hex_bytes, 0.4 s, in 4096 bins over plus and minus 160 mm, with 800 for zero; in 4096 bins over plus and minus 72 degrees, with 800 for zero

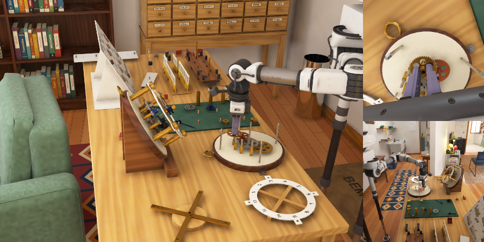R 202 764 1356, -1 100 0, 12 0 99, 13. Base. Camera 848, 1 48 88, 100 -2 0

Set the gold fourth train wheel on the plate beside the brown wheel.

8018048E2800800800FFF800800800
